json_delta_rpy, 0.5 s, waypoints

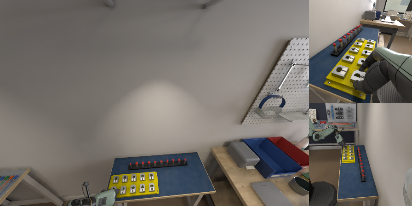R 437 259 19, 50 0 -86, -1 -100 -1, 18, tips 20 31 148, 20 82 150, 8 54 76, -13 52 67. Base. Head -5 31. Camera 119 -7 921, 85 -7 -52, -8 -100 0

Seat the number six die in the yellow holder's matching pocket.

{"arm": {"position": {"x": -0.2, "y": -0.2, "z": 0.6}, "rotation": {"roll": 0.0, "pitch": 0.1, "yaw": 0.0}, "grip": 0.18, "thumb": {"thumb_x": 0.5, "thumb_y": -2.1, "thumb_z": -0.7}, "index": {"index_x": -0.1, "index_y": 2.3, "index_z": -0.2}, "middle": {"middle_x": 0.0, "middle_y": 0.0, "middle_z": -0.1}, "ring": {"ring_x": 0.0, "ring_y": 0.1, "ring_z": 0.0}}}
